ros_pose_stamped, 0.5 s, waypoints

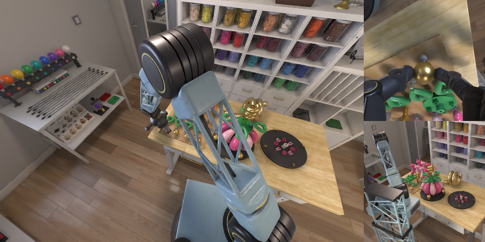R 520 455 61, 24 -14 -96, 62 78 5, 32, tips 0 -29 175, 30 104 172, 0 26 177, -30 109 170. Base. Camera 13 221 848, 59 14 -79, 22 -97 0
pose: {position: {x: 0.5199, y: 0.4547, z: 0.0613}, orientation: {x: 0.331, y: 0.933, z: -0.025, w: 0.140}}
gripper: {position: 0.0323}
thumb: {thumb_x: 0.0000, thumb_y: -0.0293, thumb_z: 0.1754}
index: {index_x: 0.0303, index_y: 0.1038, index_z: 0.1723}
middle: {middle_x: 0.0000, middle_y: 0.0262, middle_z: 0.1769}
ring: {ring_x: -0.0303, ring_y: 0.1086, ring_z: 0.1699}
base: {forward: 0.0000, left: 0.0000, turn_left: 0.000}

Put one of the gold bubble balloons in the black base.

pose: {position: {x: 0.5312, y: 0.4060, z: 0.1313}, orientation: {x: 0.386, y: 0.912, z: -0.029, w: 0.137}}
gripper: {position: 0.0179}
thumb: {thumb_x: 0.0000, thumb_y: -0.0166, thumb_z: 0.1716}
index: {index_x: 0.0303, index_y: 0.0948, index_z: 0.1764}
middle: {middle_x: 0.0000, middle_y: 0.0076, middle_z: 0.1710}
ring: {ring_x: -0.0303, ring_y: 0.1076, ring_z: 0.1709}
base: {forward: -0.0001, left: 0.0000, turn_left: 0.001}
